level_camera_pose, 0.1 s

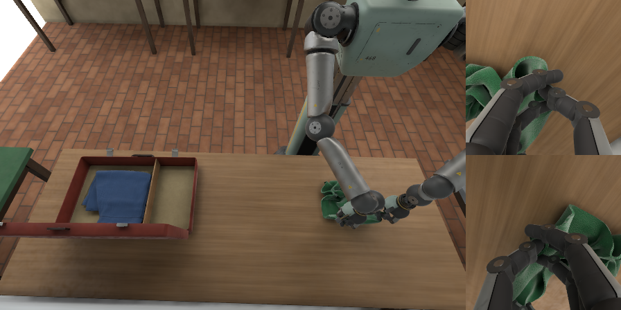R 488 1005 279, 0 100 0, -47 0 88, 0, tips 0 -7 145, 23 -12 139, 0 10 147, -23 -7 142. L 658 1005 302, -1 100 0, 38 1 -92, 0, tips 0 2 141, 23 14 138, 0 -15 148, -23 10 140. Base. Camera 1100, 1 86 51, 100 -1 0
R622751320500600500453500588000t500500500i500500500m500500500r500500500 L664751325499600500538501408000t500500500i500500500m500500500r500500500 B500500500

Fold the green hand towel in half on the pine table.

R621747321501600498460502592000t500531478i500499499m500476489r500492495 L665746325500600498534498406000t500478485i500501499m500526489r500503498
